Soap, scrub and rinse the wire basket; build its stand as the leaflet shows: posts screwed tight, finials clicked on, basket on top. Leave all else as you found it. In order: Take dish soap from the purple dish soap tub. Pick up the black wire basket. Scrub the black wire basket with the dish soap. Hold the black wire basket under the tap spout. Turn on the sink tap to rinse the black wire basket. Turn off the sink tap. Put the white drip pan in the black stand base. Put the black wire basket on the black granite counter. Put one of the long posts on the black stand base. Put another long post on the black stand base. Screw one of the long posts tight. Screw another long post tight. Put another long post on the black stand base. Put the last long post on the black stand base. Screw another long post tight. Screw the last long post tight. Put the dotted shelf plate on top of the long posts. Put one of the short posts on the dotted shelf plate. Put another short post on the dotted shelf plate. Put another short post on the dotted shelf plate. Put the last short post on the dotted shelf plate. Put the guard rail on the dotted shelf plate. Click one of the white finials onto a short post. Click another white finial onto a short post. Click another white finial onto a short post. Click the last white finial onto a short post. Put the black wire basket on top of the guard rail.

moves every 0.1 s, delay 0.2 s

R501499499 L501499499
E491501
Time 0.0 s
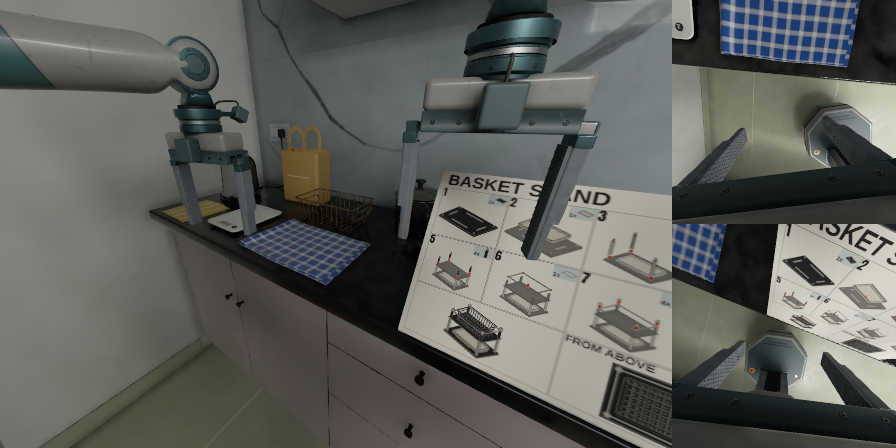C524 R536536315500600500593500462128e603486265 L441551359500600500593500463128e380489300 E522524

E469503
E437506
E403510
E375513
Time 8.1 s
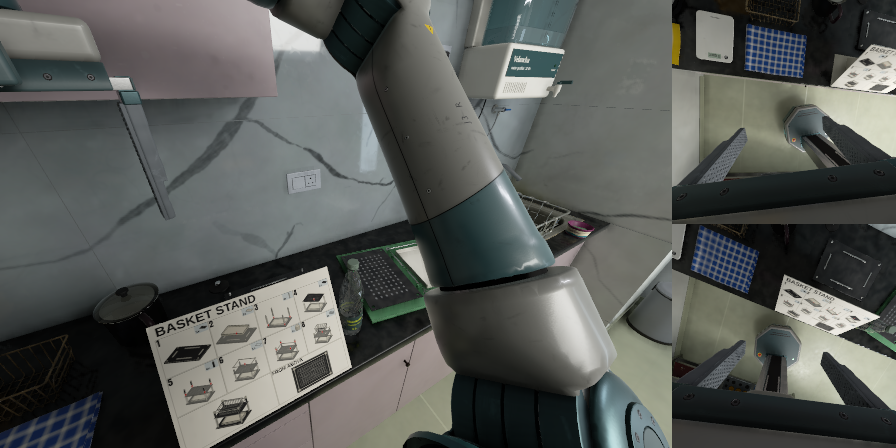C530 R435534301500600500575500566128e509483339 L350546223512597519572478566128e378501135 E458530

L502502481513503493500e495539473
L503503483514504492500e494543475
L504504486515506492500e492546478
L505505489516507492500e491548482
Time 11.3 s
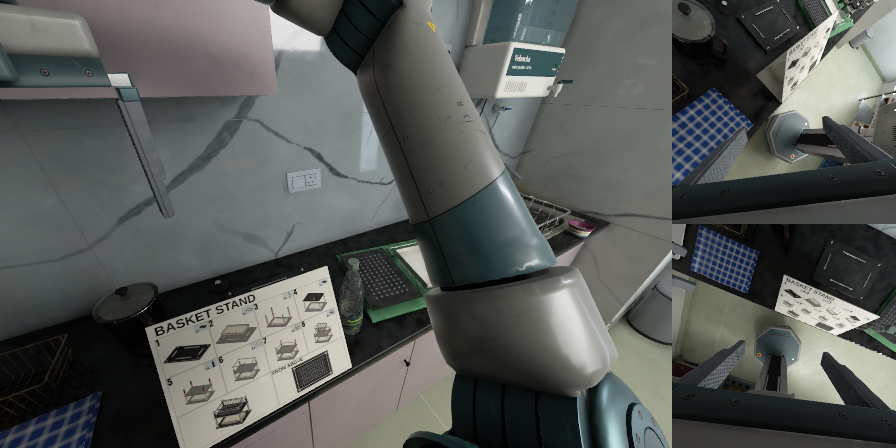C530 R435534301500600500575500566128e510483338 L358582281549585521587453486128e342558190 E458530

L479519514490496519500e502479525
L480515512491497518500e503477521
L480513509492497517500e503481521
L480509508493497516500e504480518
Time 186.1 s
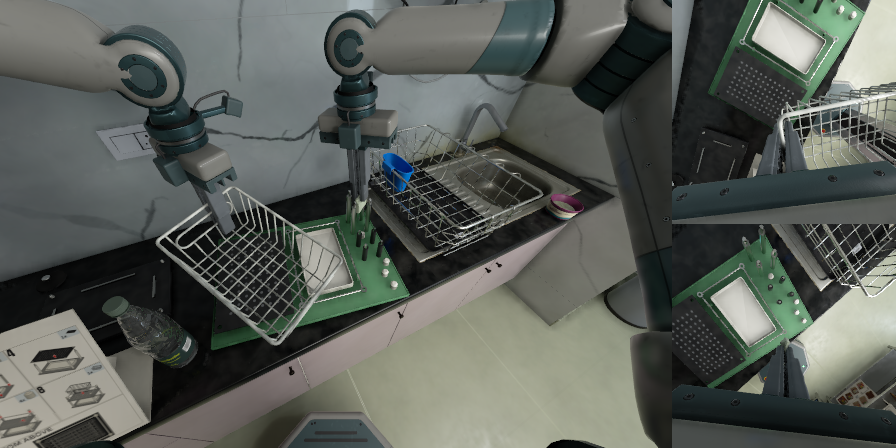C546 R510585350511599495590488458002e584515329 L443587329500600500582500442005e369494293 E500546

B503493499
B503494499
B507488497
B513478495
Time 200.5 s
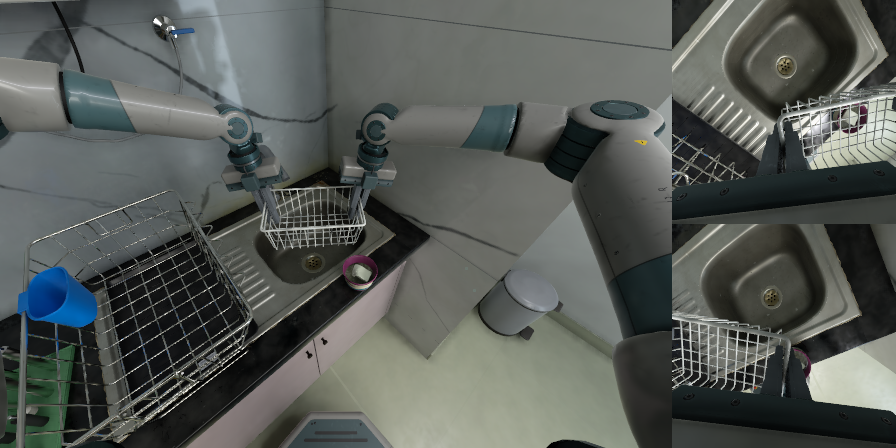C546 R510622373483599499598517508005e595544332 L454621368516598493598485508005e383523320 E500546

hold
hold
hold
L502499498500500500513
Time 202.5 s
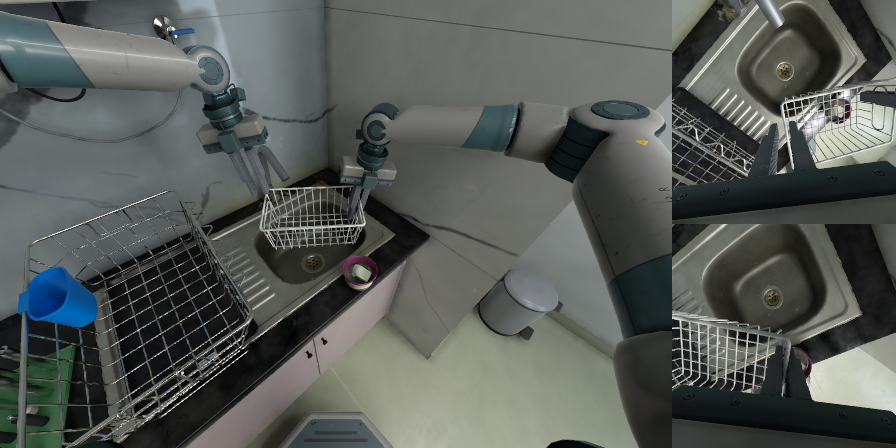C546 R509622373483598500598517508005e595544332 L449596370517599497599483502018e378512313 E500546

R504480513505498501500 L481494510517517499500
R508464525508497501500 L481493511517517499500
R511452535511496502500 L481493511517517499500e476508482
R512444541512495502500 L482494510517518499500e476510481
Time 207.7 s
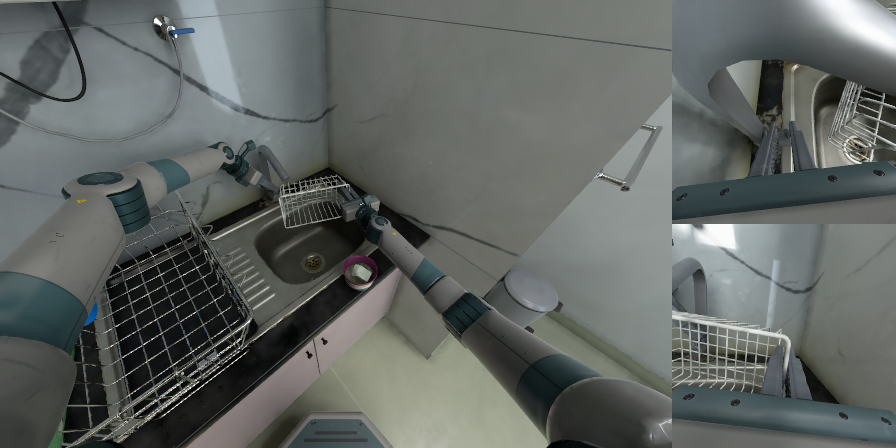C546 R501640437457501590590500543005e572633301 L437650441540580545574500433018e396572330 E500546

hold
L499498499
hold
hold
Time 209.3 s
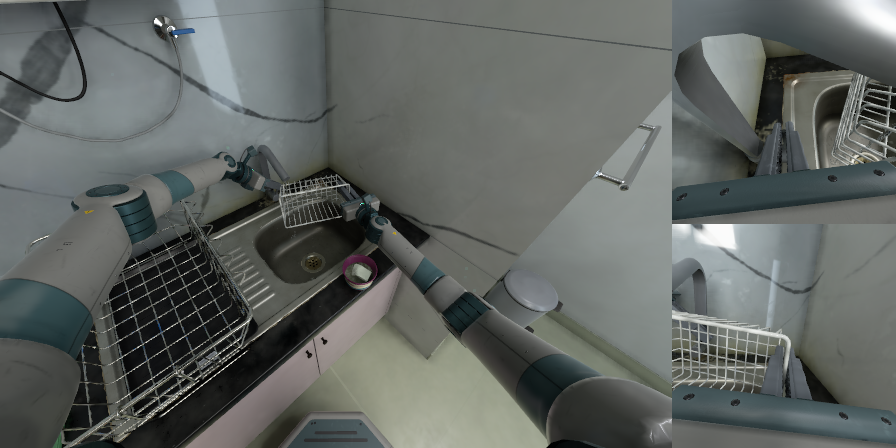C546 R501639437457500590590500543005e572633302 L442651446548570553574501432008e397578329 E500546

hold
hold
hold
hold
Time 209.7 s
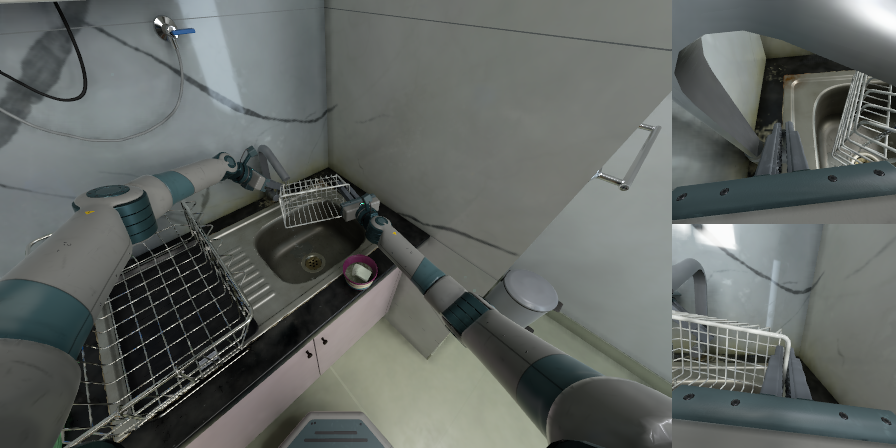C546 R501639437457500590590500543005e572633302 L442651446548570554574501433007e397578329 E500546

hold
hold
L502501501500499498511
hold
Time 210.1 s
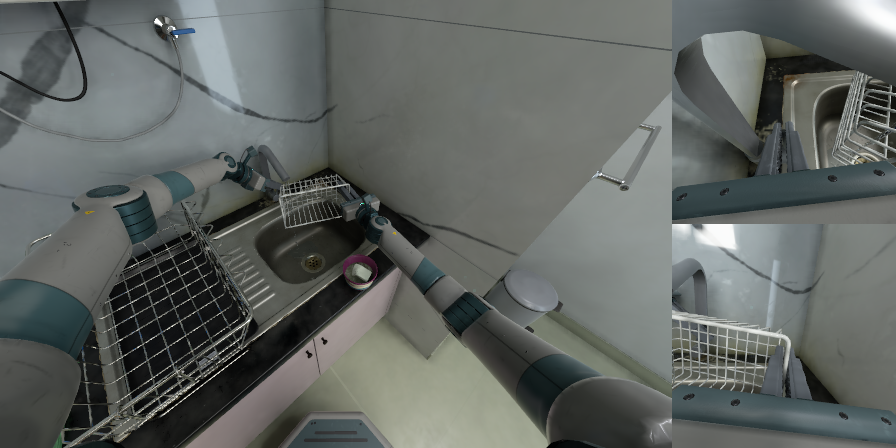C546 R501639437457500590590500543005e572633302 L442651446548570554574501433007e397578329 E500546

hold
hold
hold
R497497496501499501500
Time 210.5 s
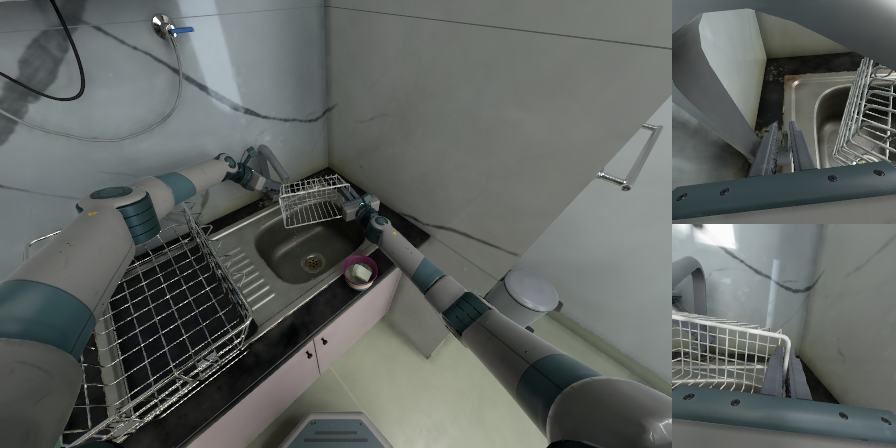C546 R501639437457501590590500543005e573633301 L443652446548569554574500433018e397579328 E500546

R493498496 L500497497
R489499496500498501500 L495490492
R487498496 L488480484
R487497496 L480465475499500502500
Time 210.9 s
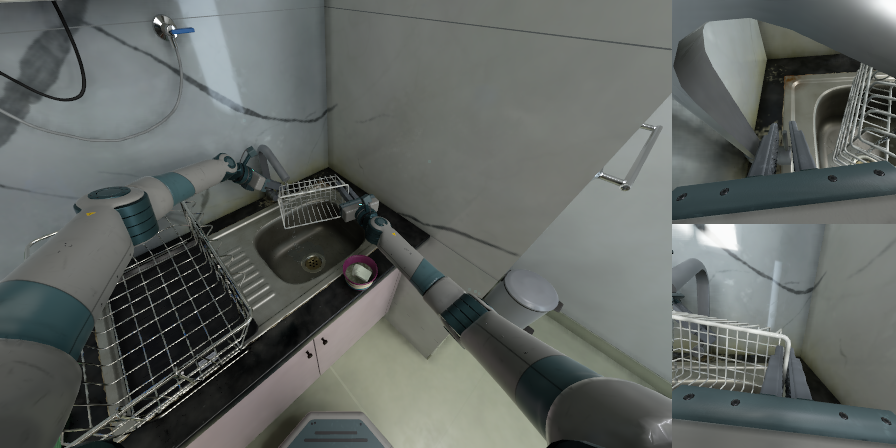C546 R499640436456500590590500544005e571634301 L442651445548569554574500433018e396579328 E500546

R486496495500498501500 L475455467497500503500
R487496495 L473449463494500505500e458448483
R488498495500498500500 L473447462493500506500e464445483
R488498496500498500500 L474447462492501507500
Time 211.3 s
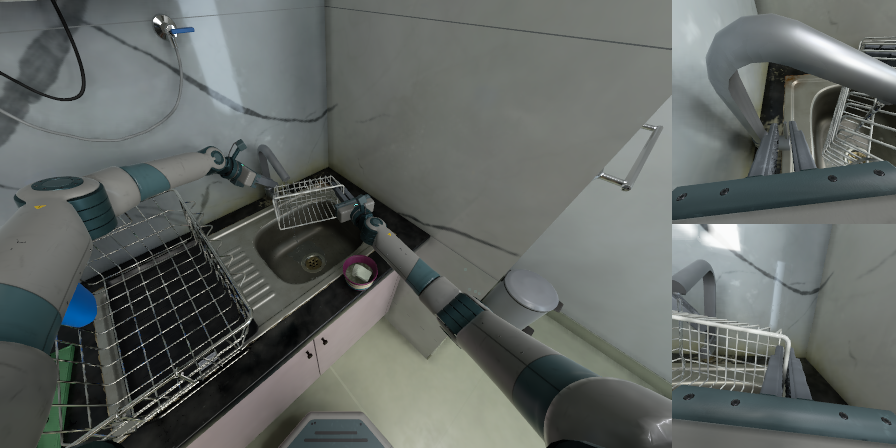C546 R495639435455500589589500545005e569634301 L435639437546572553575501434018e380566322 E500546

R488498496 L474447463491501507500
R487498496500498501500 L477453467492501506500
R487498495 L481461473493500505500
R487498496500498501500 L488475481
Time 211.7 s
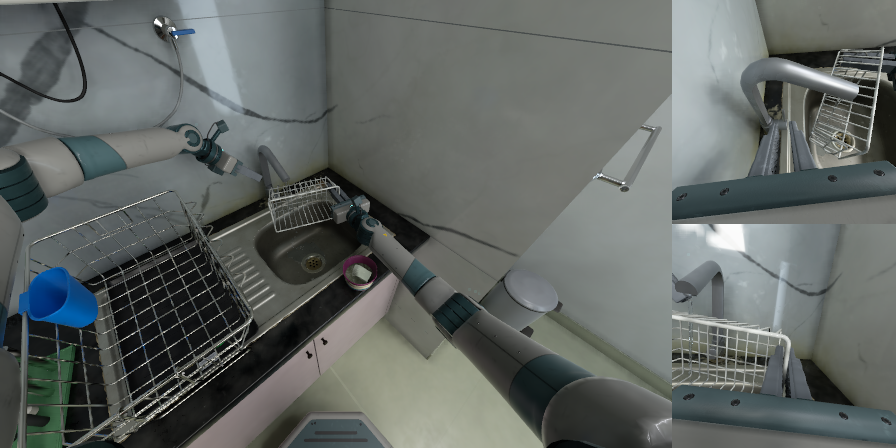C546 R490640434453500588588500547005e566634302 L426623426541579546575501433018e370550316 E500546

R488498496
R488498496499498501500
R488498496
R487497495500498501500
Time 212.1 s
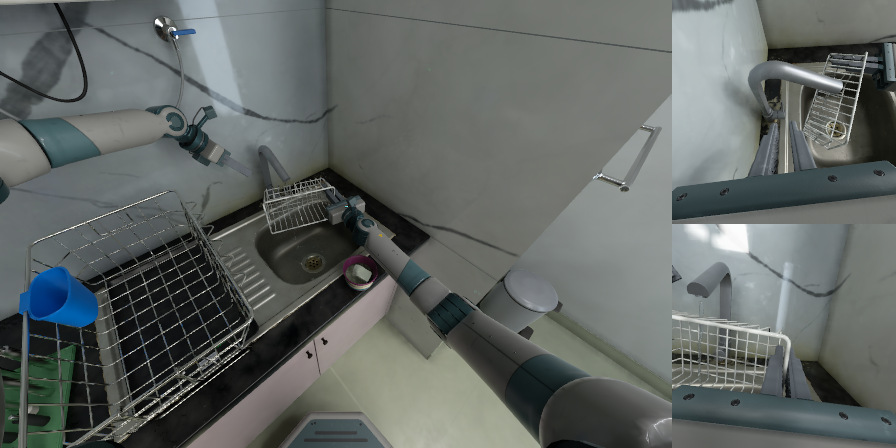C546 R486640433451500587587500549005e564634302 L423617421538581543575500434018e367545313 E500546

R487498495500498501500
R487498495500498501500
R488498495
R487497495500498501500
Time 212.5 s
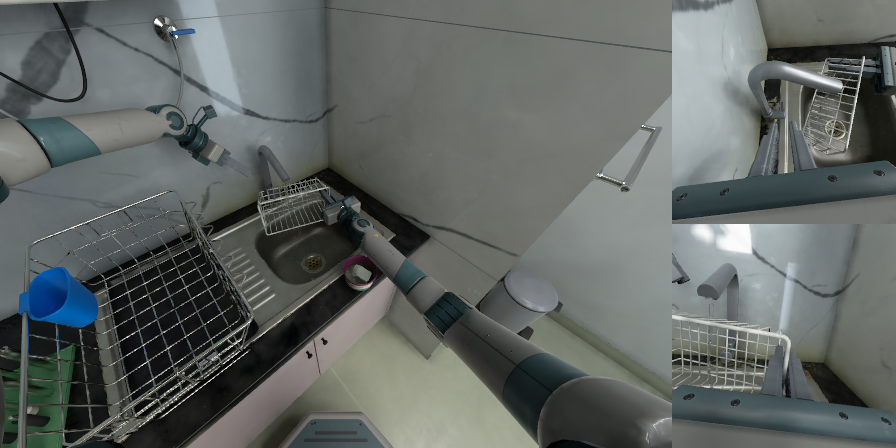C546 R481640432449500586586500551005e562634302 L423617421538582543575500434018e367545313 E500546

R487498496
R488498496500498501500
R488498496
R489498495
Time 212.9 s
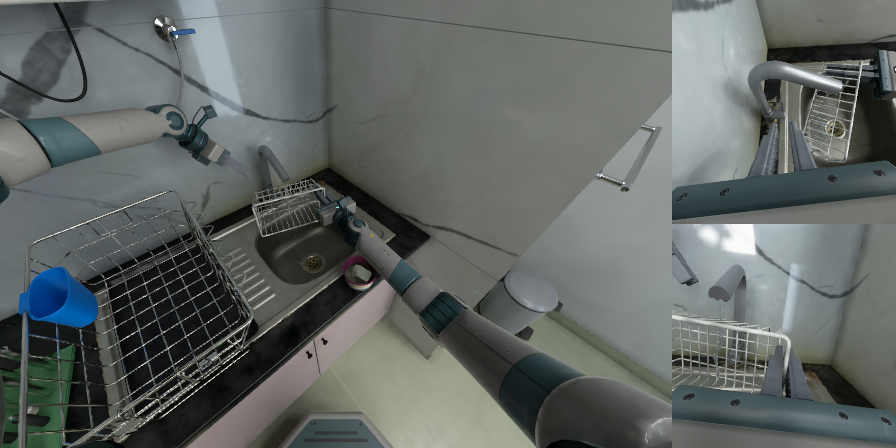C546 R477640431448500585585500552005e559634302 L423617421538582543575500433018e367545313 E500546

R489497495500499500500
R491497495500498500500
R492497496
R493498495
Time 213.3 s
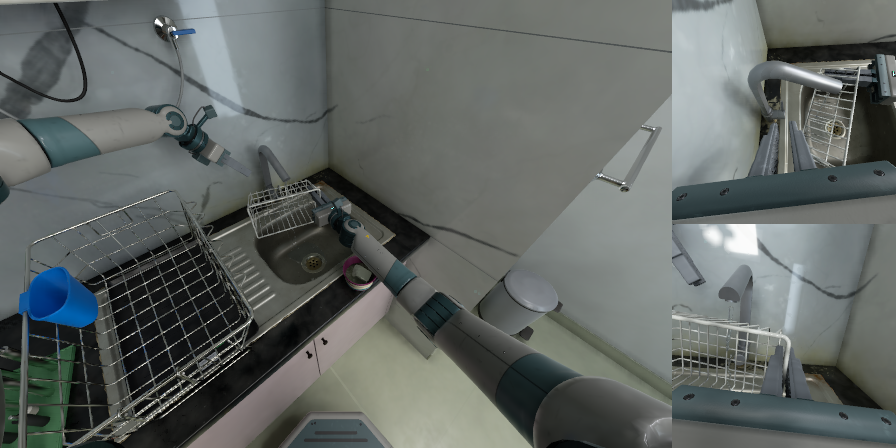C546 R473640430447500585585500553005e557634302 L423617421538582543575500434018e367545313 E500546

R493498495499499501500
R493498495
R493497496500499501500
R492498495500498501500
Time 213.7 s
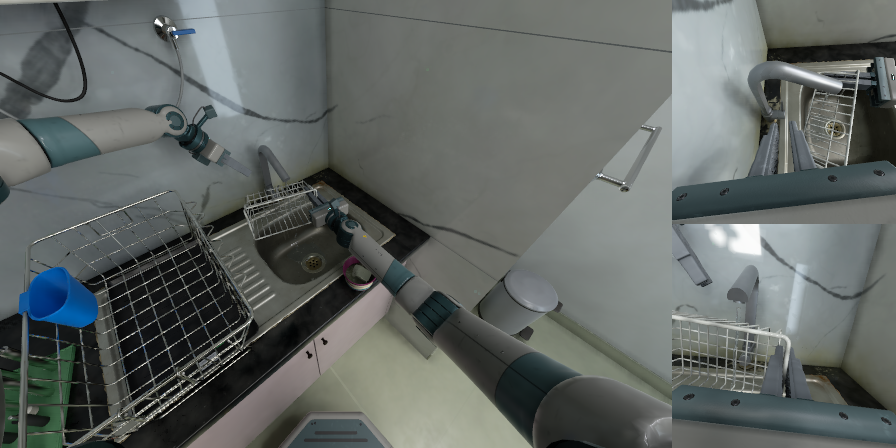C546 R470640429445500584584500555005e556633303 L423617421538582543575500433018e367545313 E500546

R492498495
R492497495
R492497495500499501500
R492497496
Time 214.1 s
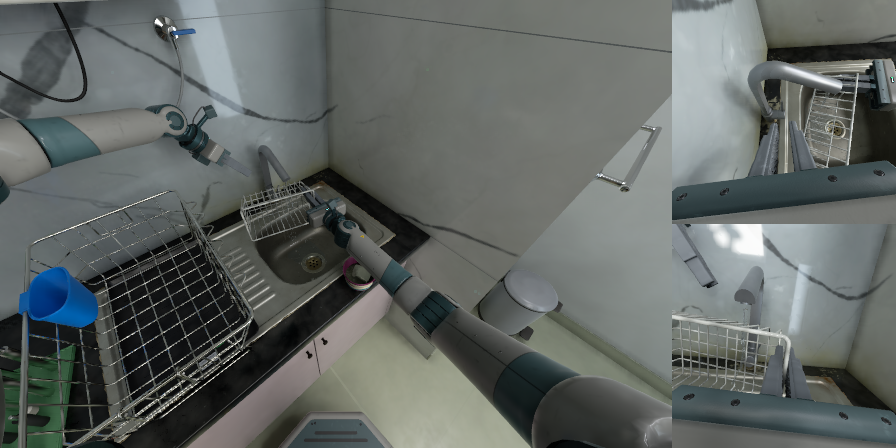C546 R467640428444500583583500556005e555634303 L423617421538582543575500433018e367545313 E500546

R493498496500499501500
R493498498
R494498499
R494497500500499500500
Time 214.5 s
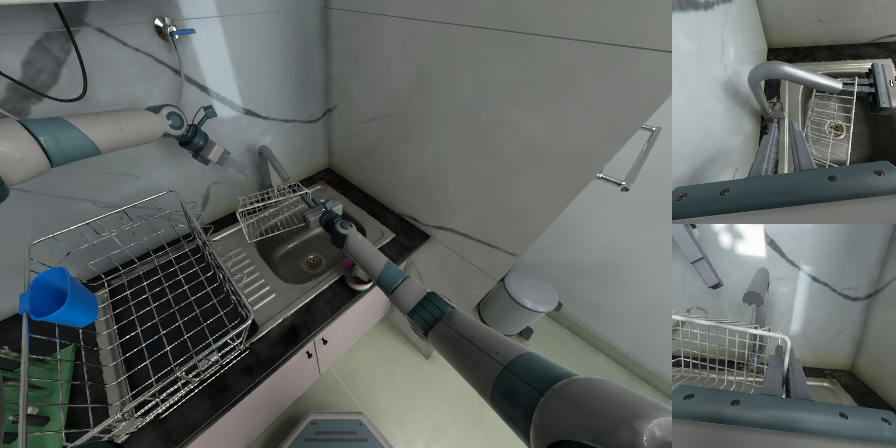C546 R465640428443500582582500557005e552634302 L423617421538582543575500433018e367545313 E500546

R494497501
R494497501
R494498501499499501500
R494498501
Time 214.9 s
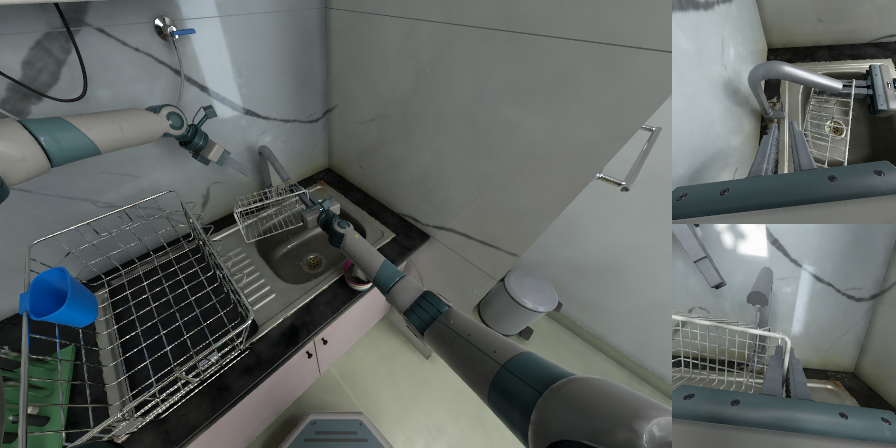C546 R462640428443500582582499557005e550633303 L423617421538582543575500434018e367545313 E500546

R494498501
R494497501
R494497501
R495497501
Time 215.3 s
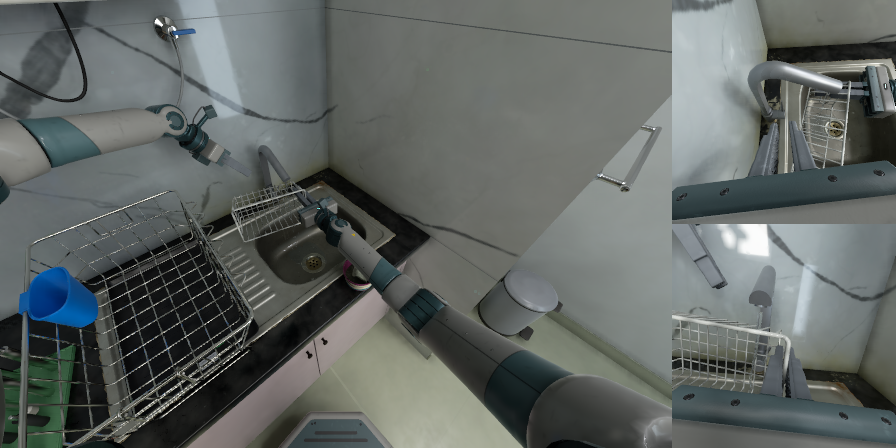C546 R460640429442500581581500558005e547632304 L423617421538582543575500433018e367545313 E500546

R494497501500499501500
R494497501
R494497501
R495497501
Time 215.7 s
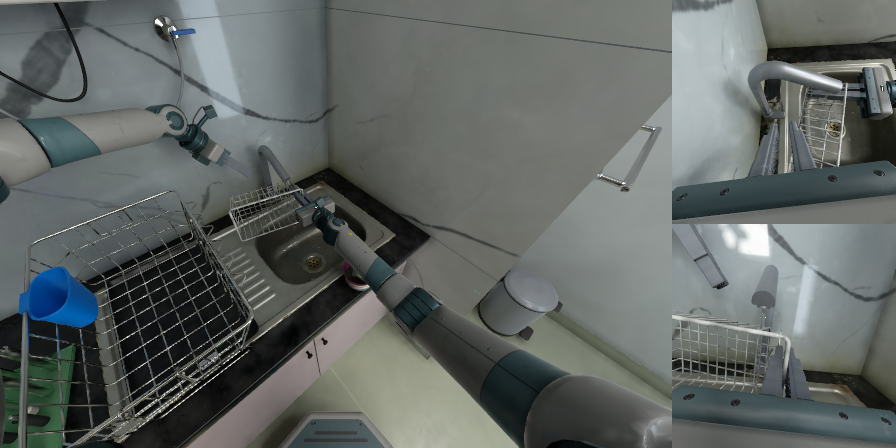C546 R457640430441500581581500559005e544631304 L423617421538582543575500434018e367545313 E500546

R495498501
R495498501
R496497501
R498497501
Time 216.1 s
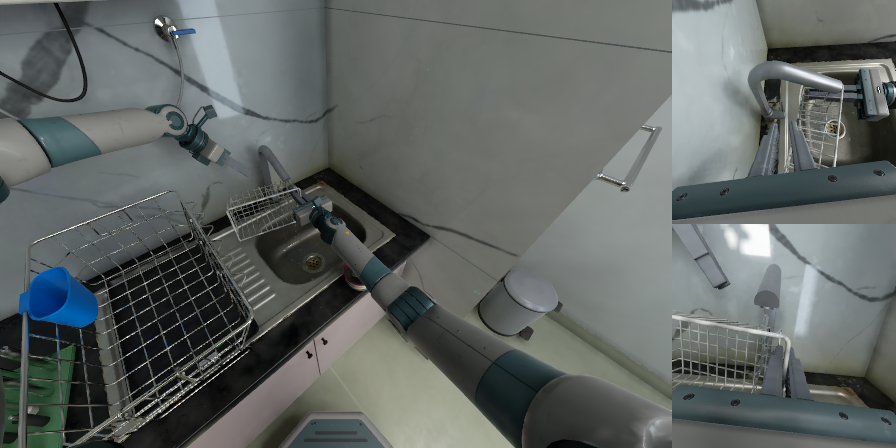C546 R455640431441500581581500559005e540631304 L423617421538582543575500434018e367545313 E500546

R498497501
R499497501500499501500
R499497501
R500498501
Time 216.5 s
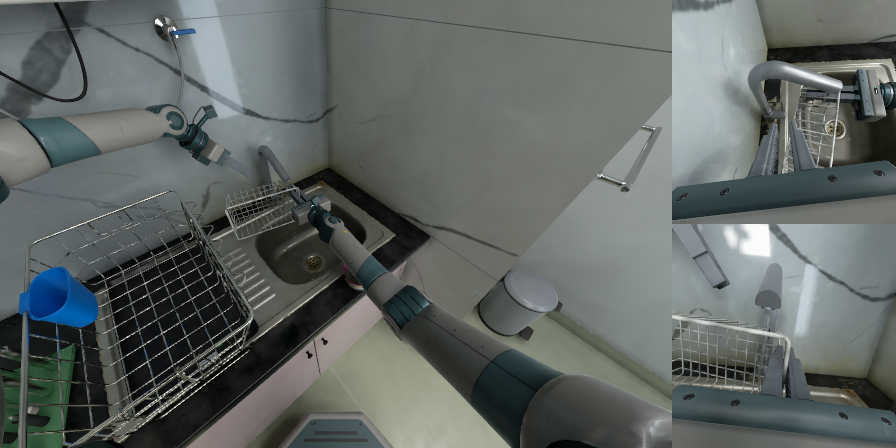C546 R454640432441500581581500559005e537630304 L423617421538582543575500434018e367545313 E500546

R499498501
R498497500
R498497500
R499497501
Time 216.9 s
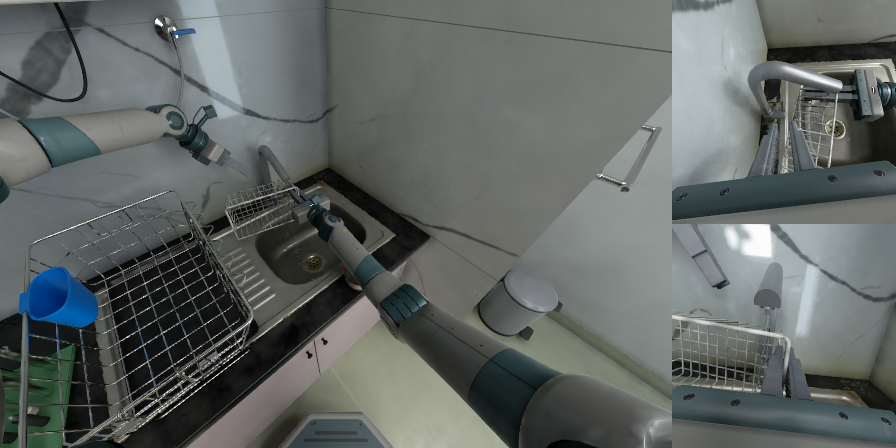C546 R453640433440500580580500560005e535629304 L423617421538582543575500433018e367545313 E500546

R500498501
hold
R501497499
hold
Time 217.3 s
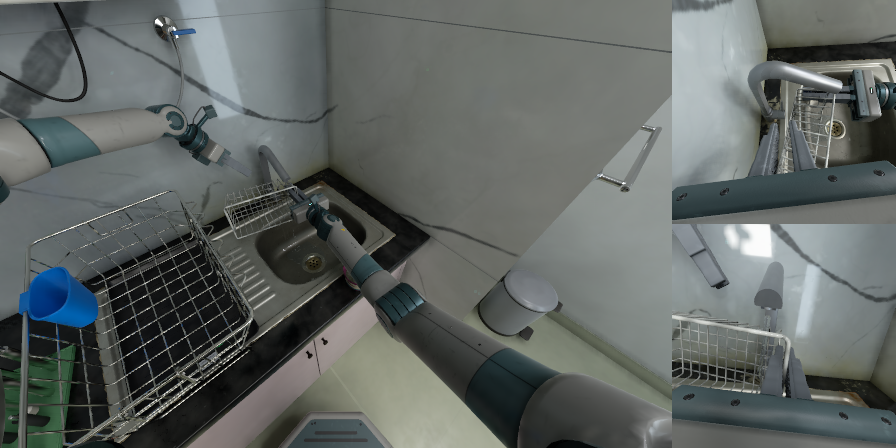C546 R452640433440500580580500560005e534628305 L423617421538582543575500433018e367545313 E500546

hold
hold
hold
hold
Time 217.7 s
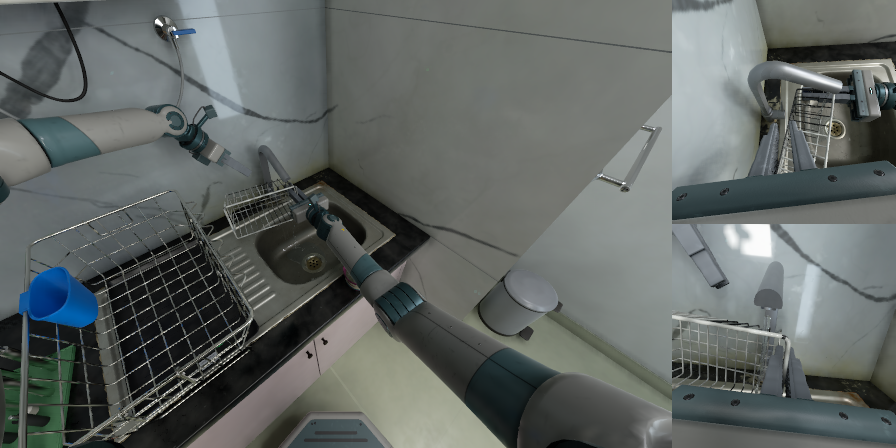C546 R452640434440500580580500560005e534628305 L423617421538582543575500433018e367545313 E500546

hold
R503497498 L502498499
hold
hold
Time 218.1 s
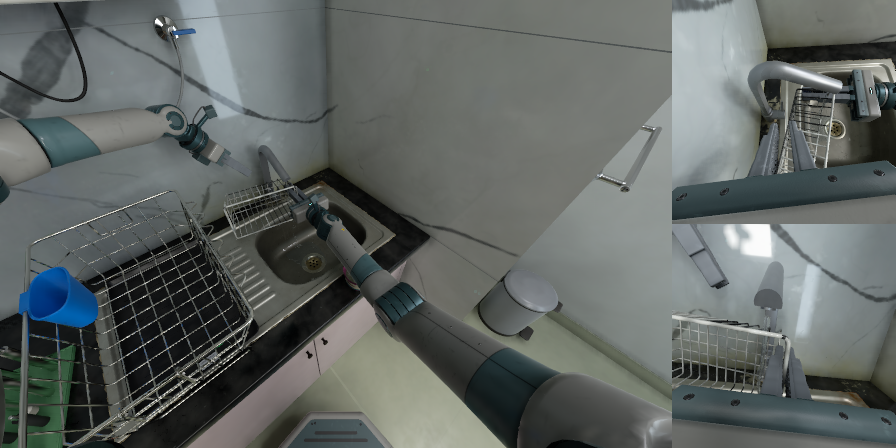C546 R452640434440500580580500560005e534628305 L423617421538582543575500433018e367545313 E500546

L502499499
R502498498
hold
hold
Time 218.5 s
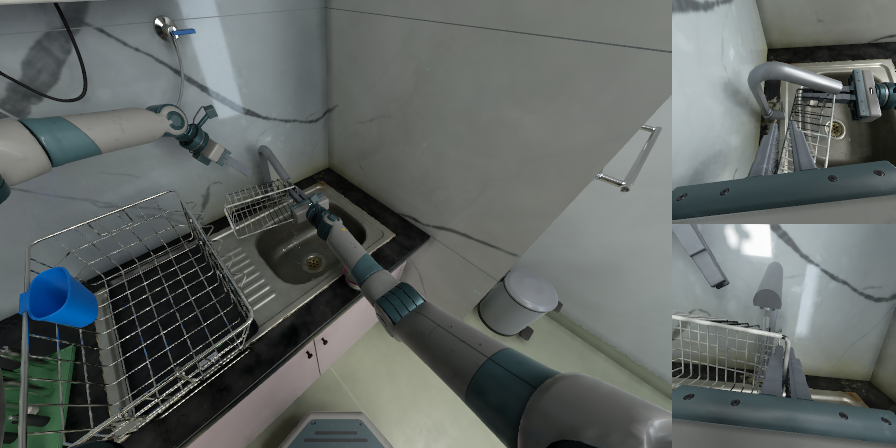C546 R453640433440500580580500560005e534628305 L423617421538582543575500433018e368545313 E500546

hold
hold
hold
R501497499
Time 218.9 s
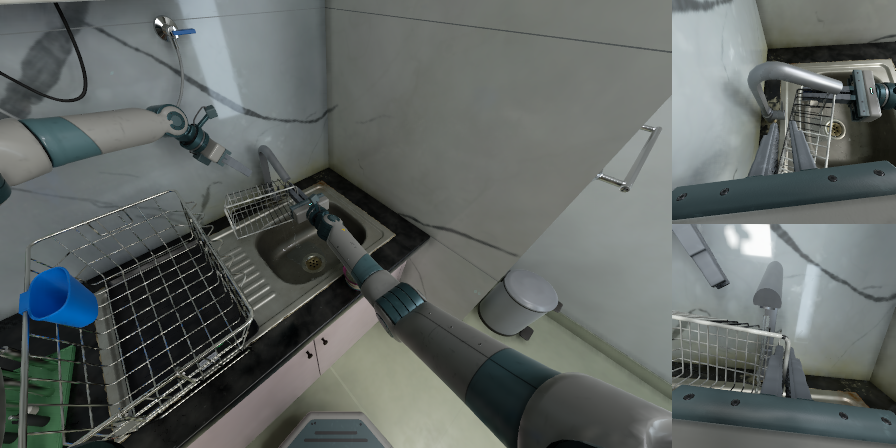C546 R453640433440500580580500560005e534628305 L423617422538582543575500433018e368545313 E500546

R500497500
R501497501
R502497502
R505497502
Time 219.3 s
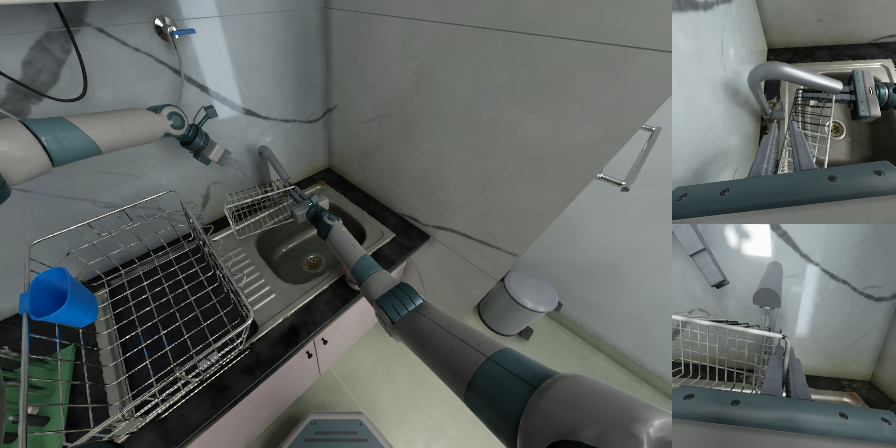C546 R452640434440500580580500560005e533628305 L423617422538582543575500433018e368545313 E500546

R507496501500501500500
R508497501
R508497501
R508497501500501501500
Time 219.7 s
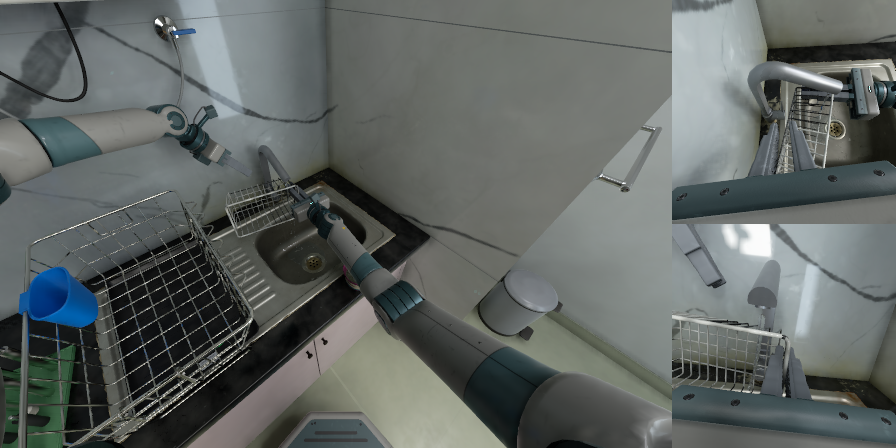C546 R454640435441500581581500559005e534627306 L423617421538582543575500433018e368545313 E500546

R508497500
R508497500
R509497500
R509497501500501501500
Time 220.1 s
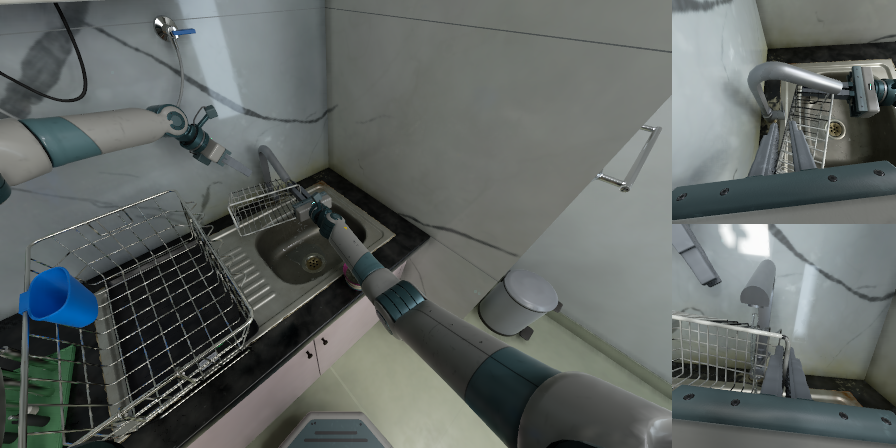C546 R456640436442500581581500558005e534627306 L423617421538582543575500433018e368545313 E500546

R509497501
R508497501
R508497500499501501500
R509497500
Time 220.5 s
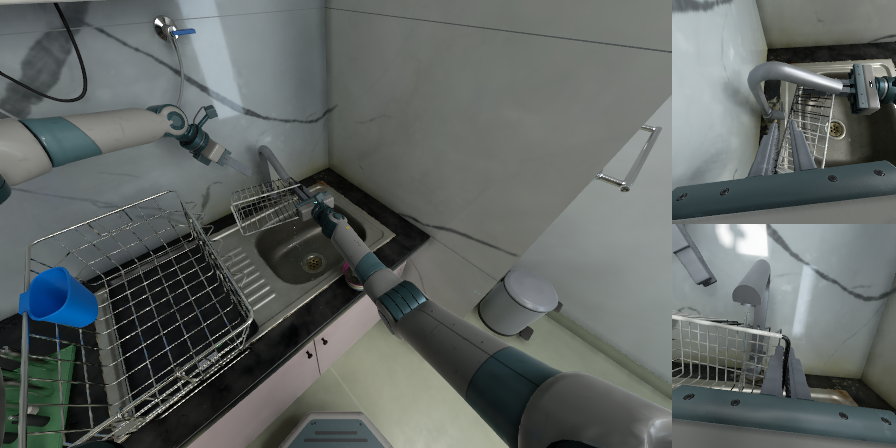C546 R458640437442500582582500558005e535628306 L423617421538582543575500433018e368545313 E500546

R509497500
R510497500500501500500
R511497501
R512497501500502500500
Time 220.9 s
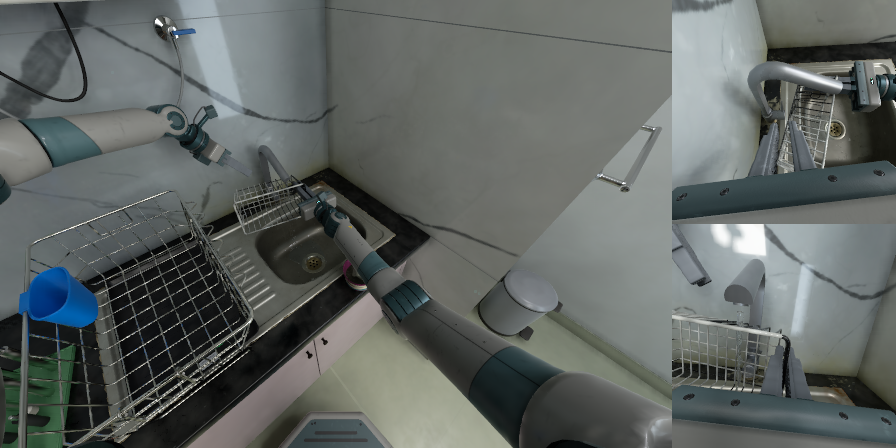C546 R460640437443500582582500557005e538628306 L423617421538582543575500433018e368545313 E500546

R513497501
R512497501
R513497501500501501500
R512497501500501501500
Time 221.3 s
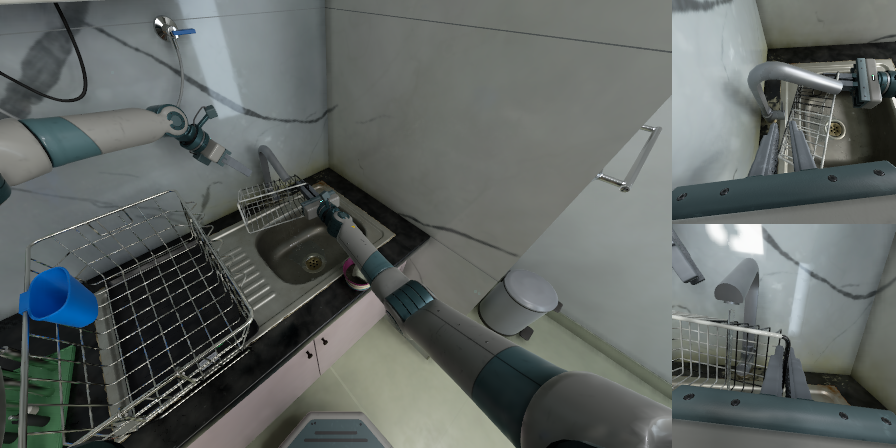C546 R464640438444501583583500556005e540628306 L423617421538582543575500433018e368545313 E500546

R513498501500502501500
R513498500
R513498500500502501500
R513497501
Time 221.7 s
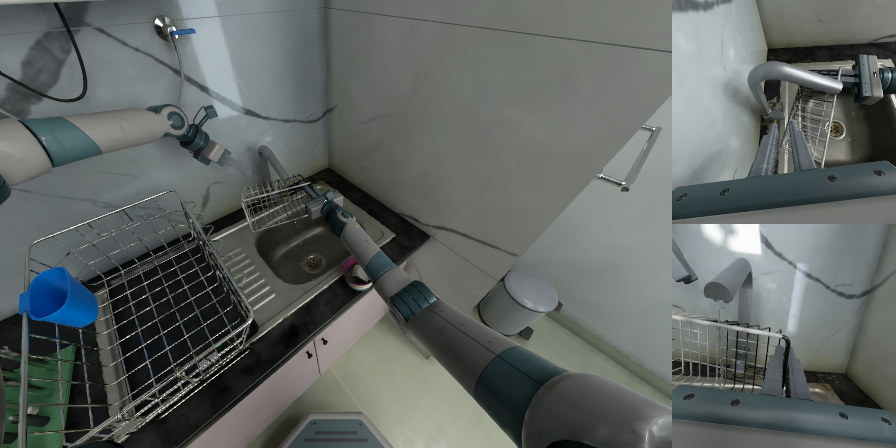C546 R467640439446500584584500554005e542629306 L423617421538582543575500433018e368545313 E500546

R512497501
R513497501500501501500
R513497501
R513497501500502501500
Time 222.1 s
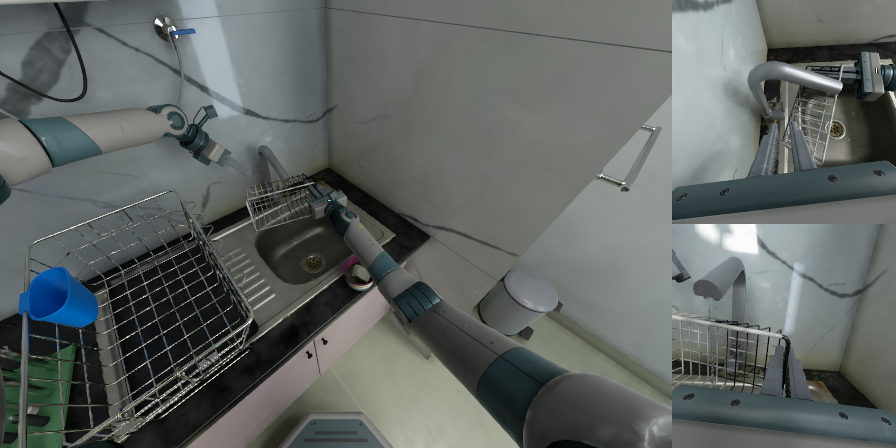C546 R471640440447500585585500553005e544629306 L423617421538582543575500433018e368545313 E500546

R513497501
R512497501
R513497501500502500500
R512497501
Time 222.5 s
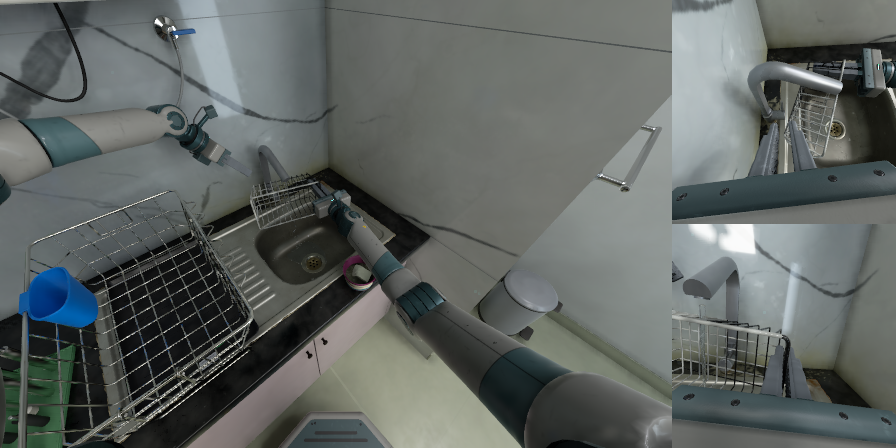C546 R475640441448500585585500552005e546630306 L423617421538582543575500433018e368545313 E500546

R513497501
R513498501500501501500
R513497501
R512497500500502501500
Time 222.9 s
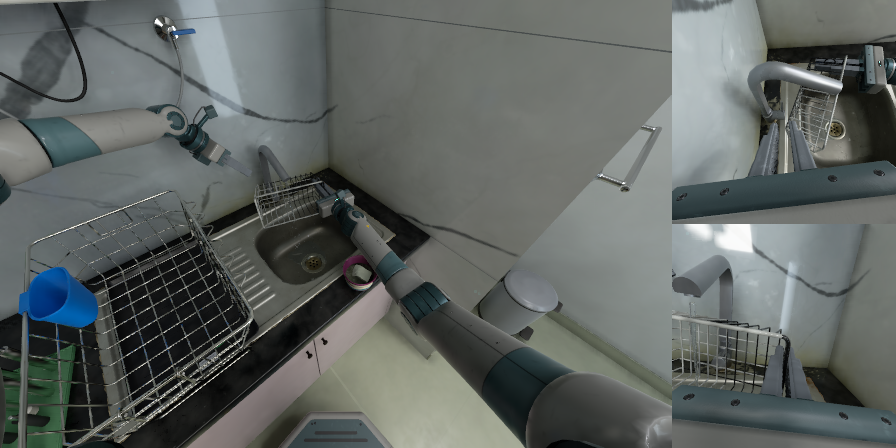C546 R479640442449500586586499551005e549630306 L423617421538582543575500433018e368545313 E500546

R512497500
R512497500
R513498501499501501500
R513498501
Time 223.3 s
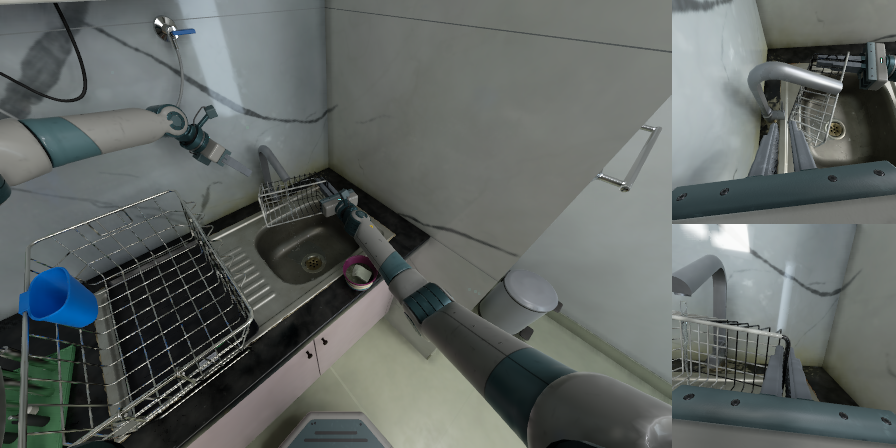C546 R482640442451500587587499549005e551630306 L423617421538582543575500433018e367545313 E500546

R513498502500502501500
R513497501
R512497501500502501500
R512497501
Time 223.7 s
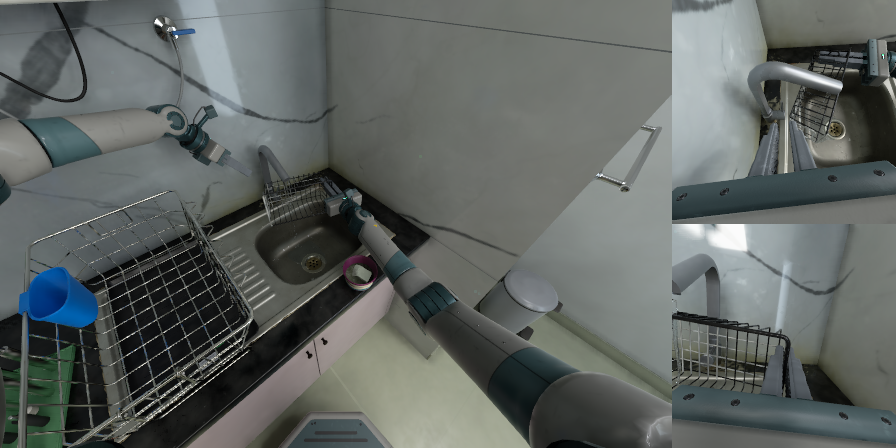C546 R486640443452500588588500548005e552630306 L423617421538582543575500433018e367545313 E500546

R512497501
R513497501500501501500
R513498501
R513498501500502501500
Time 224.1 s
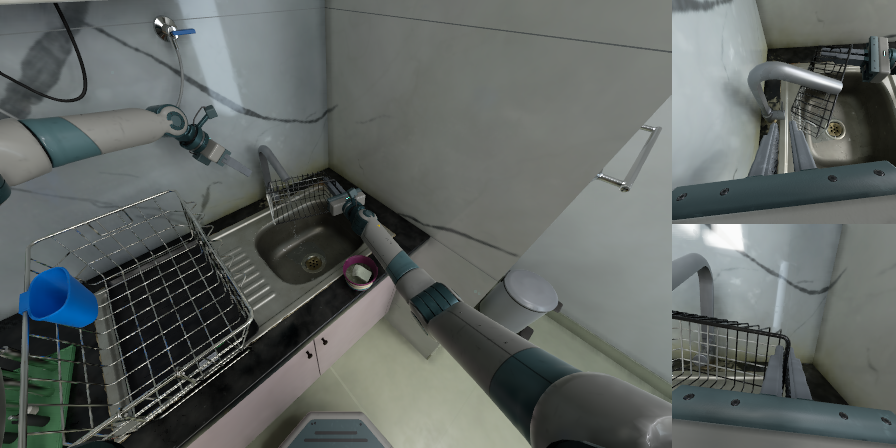C546 R490640444453500588588500547005e555630306 L423617421538582543575500433018e367545313 E500546

R513498501 L502500499
R513497501500502500500 L506508505501500499500
R513497501 L512519512503500498500e515515514
R512497501500502501500 L518531521504500497500
